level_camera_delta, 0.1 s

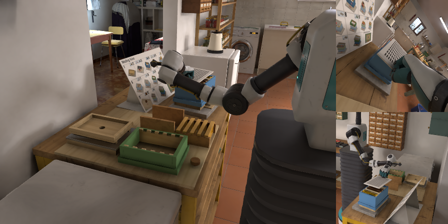R 82 402 1183, 20 95 24, 35 -29 89, 0, tips 19 65 107, 21 43 69, 6 38 67, -9 35 63, -22 37 54. Base. Camera 572, 1 42 91, 100 -1 0

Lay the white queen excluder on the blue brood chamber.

R505505508499499500500t504525471i499496502m500500501r500500500l500500500 B500500500
